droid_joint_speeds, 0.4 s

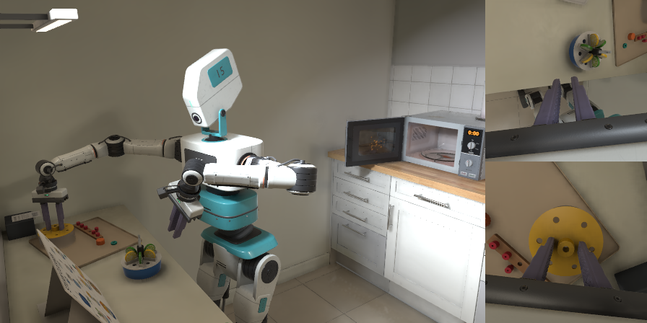R joints 98 50 -111 52 -76 81 -45, 562 -483 77, 0 0 -100, 71 -70 0, 44. L joints 121 67 -109 116 -54 72 45, 390 181 223, 0 -50 -86, 1 -86 50, 20. Torso joints 388. Base. Camera 1006 1203 778, -64 -72 -27, -74 67 -3

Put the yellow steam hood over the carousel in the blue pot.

[0.00, 0.00, 0.00, 0.00, 0.00, 0.00, 0.00, 0.73, 0.00, 0.00, 0.00, 0.00, 0.00, 0.00, 0.00, 0.84, 0.000, 0.000, 0.000, 0.000]
